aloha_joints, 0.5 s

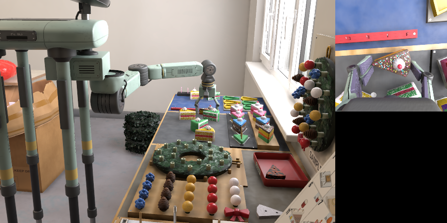R joints -79 95 89 71 95 89 113, 687 477 24, 4 17 -98, 97 -24 0, 91. Torso joints 543. Base. Camera 412 -1306 553, 3 96 -29, 100 -3 1
[-1.385, 1.662, 1.550, 1.231, 1.655, 1.554, 1.964, 0.76, 0.543, 0.000, 0.000, 0.000]

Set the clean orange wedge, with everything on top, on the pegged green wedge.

[-1.314, 1.631, 1.526, 1.023, 1.552, 1.632, 2.100, 0.76, 0.543, 0.000, 0.000, 0.000]
